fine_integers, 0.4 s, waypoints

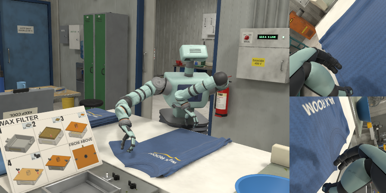R 676 -497 851, 28 -33 -90, 81 58 3, 40, tips 13 13 104, 18 65 105, 3 66 105. L 310 -44 854, 0 0 -100, -77 -64 0, 39, tips 13 -14 104, 18 -65 105, 4 -65 105. Base. Camera 2020 -615 1386, -97 15 -19, 15 99 3
67579,-49706,85089,12494,24171,-2391,3978,1284,1335,10430,1788,6543,10508,348,6602,10476,30995,-4396,85431,28395,-13384,-15,3926,1258,-1352,10407,1755,-6535,10508,377,-6540,10505,0,0,0

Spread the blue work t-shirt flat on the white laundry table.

67679,-49878,81386,12471,24048,-2290,4064,1267,1263,10416,1784,6577,10511,346,6515,10444,30111,-4880,81397,28458,-13400,69,4004,1274,-1302,10402,1751,-6584,10497,374,-6525,10505,2,-20,3
